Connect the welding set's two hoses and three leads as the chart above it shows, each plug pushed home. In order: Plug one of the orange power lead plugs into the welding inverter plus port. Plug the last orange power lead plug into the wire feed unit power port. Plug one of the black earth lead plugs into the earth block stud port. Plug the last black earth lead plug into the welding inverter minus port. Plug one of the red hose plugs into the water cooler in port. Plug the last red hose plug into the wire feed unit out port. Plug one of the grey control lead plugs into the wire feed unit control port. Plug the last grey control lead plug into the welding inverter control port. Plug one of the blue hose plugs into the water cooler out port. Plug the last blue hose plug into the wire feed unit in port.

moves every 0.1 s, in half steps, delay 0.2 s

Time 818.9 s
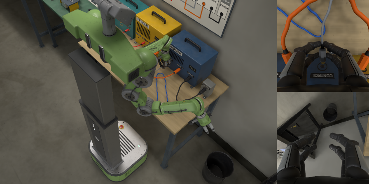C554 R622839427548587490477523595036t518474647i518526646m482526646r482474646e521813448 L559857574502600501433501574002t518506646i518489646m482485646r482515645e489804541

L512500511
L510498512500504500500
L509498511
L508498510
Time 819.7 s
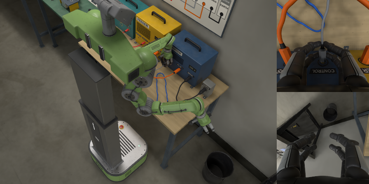C554 R621839427548587490478523595036t518474647i518526646m482526646r482474646e521813448 L564857578500600500436500577002t518506646i518489646m482485646r482515645e495800544

hold
L505498507
L509498511
L513498515
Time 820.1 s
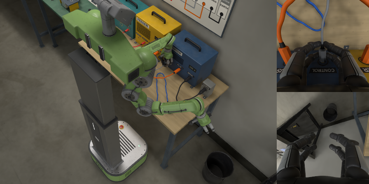C554 R622839427548587490477523595036t518474647i518526646m482526646r482474646e521813447 L564857578501600500436500577002t518506646i518489646m482485646r482515645e495800544

L516498518
hold
hold
L506498505
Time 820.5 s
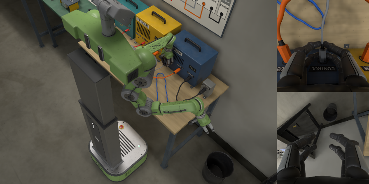C554 R621838426549587490478523595036t518474647i518526646m482526646r482474646e521813447 L565857579500600500436500577002t518507646i518489646m482485646r482515645e497799546

L503498503
L500498500
L497498497
L497498497
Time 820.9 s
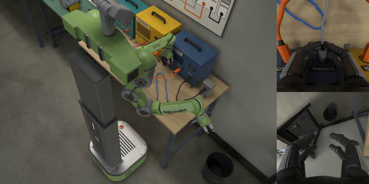C554 R621839426548587490478523595036t518474647i518526646m482526646r482474646e521813447 L565857579500600500436500577002t518507646i518489646m482485646r482515645e497799545

hold
hold
Lt500474483i500538475m500539476r500463478
Lt500490492i500520489m500522489r500479490
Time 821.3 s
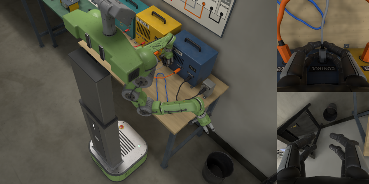C554 R622839427548587490477523595036t518474647i518526646m482526646r482474646e521813448 L565857579501600500436500577002t518507646i518489646m482485646r482515645e496800545

L499498499t500509499i500497499m500500499r500500499
L496494499t500516501i500488501m500491501r500508501
L487472491t500516502i500485502m500490501r500508501
L476446478500502497500t500509501r500508501
L468434458504516490500i500496500m500497500r500503500
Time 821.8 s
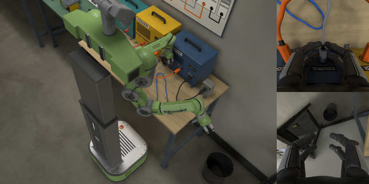C554 R622839427548587490478523595036t518474647i518526646m482526646r482474646e521813448 L565856579501600500436500577013t518515645i518486645m482483646r482518646e496800545

L466438442506532481500t500499500
L471458433512544475500m500501500r500499500
L478478434514550472500
L481490437517552472500
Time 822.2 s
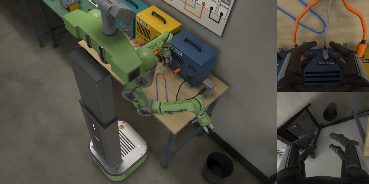C554 R622839427548587490477523595036t518474647i518526646m482526646r482474646e521813448 L560845571508600502445503584031t518524647i518476646m482476647r482524646e487803539

L486492438520552472500
L486494436520552475500
L484494434522554479500
L484494431523554483500
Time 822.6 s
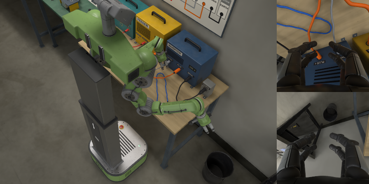C554 R622839427548587490478523595036t518474647i518526646m482526646r482474646e521813447 L558841558530595508478499598031t518523647i518477646m482477647r482524646e472811530

L482496430523556486500
L484498429524556492500
L484498429522558496500
L487498428521558500500
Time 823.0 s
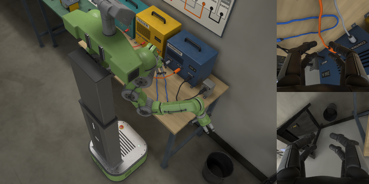C554 R622839427548587490478523595036t518474647i518526646m482526646r482474646e521813448 L555840544544589508516483597031t518523647i518477646m482477647r482524646e458814524

L487502428520558505500
L487502428520558510500
L487504428519556515500
L490506431519554520500
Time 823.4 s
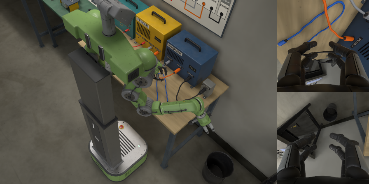C554 R622839427548587490478523595036t518474647i518526646m482526646r482474646e521813448 L553840529547588504553468579031t518523647i518477646m482477647r482524646e452814522

L490508434517554523500
L491510435515554528500
L490512437513552531500
L491512438511552532500
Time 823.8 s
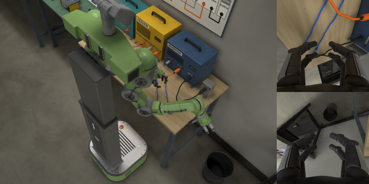C554 R622839427548587490478523595036t518474647i518526646m482526646r482474646e521813448 L551842515535593500583469547031t518523647i518477646m482477647r482524646e457812521

L490516440507552534500
L492526444504550531500
L492536449501544528500
L494544468501528517500
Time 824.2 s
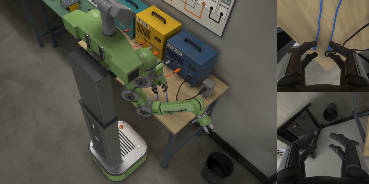C554 R622839427548587490478523595036t518474647i518526646m482526646r482474646e521813448 L548845502513599499599487510031t518523647i518477646m482477647r482524646e469807518

L497544489
L496530499
L496510502499500499500
hold
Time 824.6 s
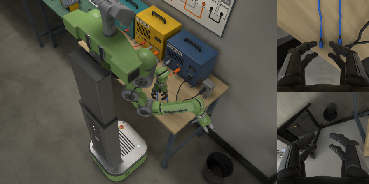C554 R622839426548587490477523595036t518474647i518526646m482526646r482474646e521813448 L547854495499600499599501489031t518523647i518477646m482477647r482524646e475806515

hold
hold
L493522502
L487548502500502500500
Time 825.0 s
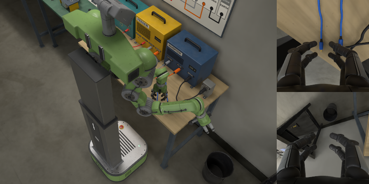C554 R622839427548587490477523595036t518474647i518526646m482526646r482474646e521813448 L547855495499600499599501488031t518523647i518477646m482477647r482524646e474806515

L485566502
L486568501
L492558500
L496542499
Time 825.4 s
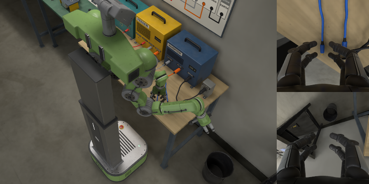C554 R622839427548587490477523595036t518474647i518526646m482526646r482474646e521813448 L546864495499600499599501488031t518523647i518477646m482477647r482524646e472809516

L499520499
L497508500
L496502502t500501500
hold
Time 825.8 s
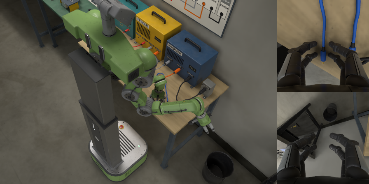C554 R622839427548587490477523595036t518474647i518526646m482526646r482474646e521813448 L545873495499600499599501488030t518523646i518477646m482477647r482524646e471812516

Lt500498500i500502500m500503500r500498500
Lt500496500i500504500m500505500r500495500
hold
Lt500495500i500504500m500505500r500495500
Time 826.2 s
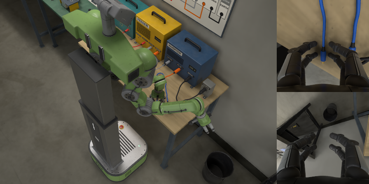C554 R622839427548587490477523595036t518474647i518526646m482526646r482474646e521813448 L545873495499600499599500488029t518522646i518477646m482478647r482523646e471812516

Lt500496500i500504500m500505500r500495500
Lt500495500m500505500r500495500
Lt500495500i500504500m500505500r500495500
Lt500495500i500504501m500505500r500498500
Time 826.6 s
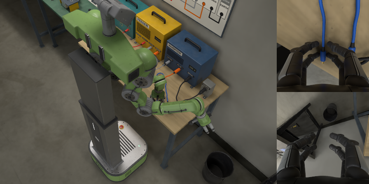C554 R622839427548587490477523595036t518474647i518526646m482526646r482474646e521813448 L545873495500600499599500488019t518518646i518482646m482484647r482517646e471812516

Lt500495500m500500499r500501500
Lt500495500i500505500m500500499
Lt500495500i500505500
Lt500495500i500505500r500499500
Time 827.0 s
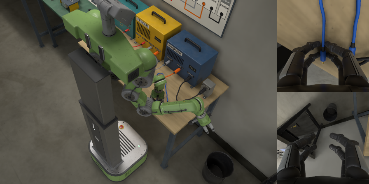C554 R621839427548587490477523595036t518474647i518526646m482526646r482474646e521813448 L545873495499600499599501488009t518511647i518486647m482486647r482517647e471812516

Lt500495500i500506500
Lt500494499
Lt500493499i500507499
Lt500496498i500504498r500498499
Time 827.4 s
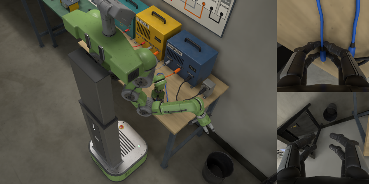C554 R622839427548587490477523595036t518474647i518526646m482526646r482474646e521813448 L545872495499600499599501488005t518508648i518487648m482485646r482517647e471812516

Lt500485492i500522490m500518493r500480492
Lt500474484i500537478m500534482r500465481
Lt500466477i500546466m500543471r500457471
Lm500542471
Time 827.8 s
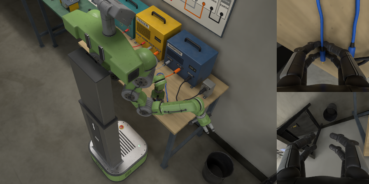C554 R622839427548587490477523595036t518474647i518526646m482526646r482474646e521813448 L545873495499600499599500488004t518507647i518488647m482486646r482514646e471812516

Li500546467
Lr500459472
Lm500541472
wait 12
L496476502
L496444502500496500500
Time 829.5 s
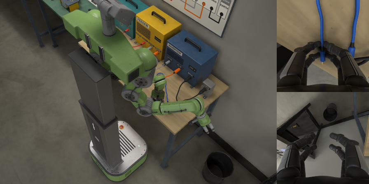C554 R622839427548587490477523595036t518474647i518526646m482526646r482474646e521813448 L545873495500600499599500488003t518507647i518488647m482487646r482513646e471812516

L500410500500486500500
L500396500500476500500
L501388499498466496500
L501390499497458492500
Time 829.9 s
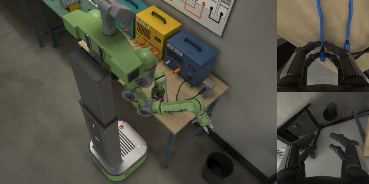C554 R622839427548587490477523595036t518474647i518526646m482526646r482474646e521813448 L545863495500600499600500492003t518507647i518488647m482487646r482513646e471810516

L501404499494454486500
L500420500489452482500
L500434500488452478500
L500444500485452478500
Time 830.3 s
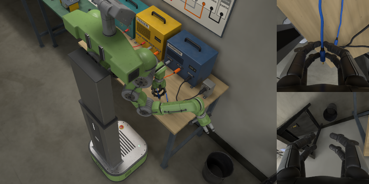C554 R622839427548587490477523595036t518474647i518526646m482526646r482474646e521813448 L546842495507600497598494519003t518507647i518488647m482487646r482513646e471805516

L499454499485454478500
L500458500482454478500
L499460499481454480500
L500462500478454483500
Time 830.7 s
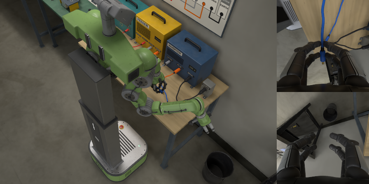C554 R622839427548587490477523595036t518474647i518526646m482526646r482474646e521813448 L547830495525597492584483552003t518507647i518488647m482487646r482513646e467807517

L500466500477454487500
L500470500475454488500
L501474499476454491500
L501476499474454496500
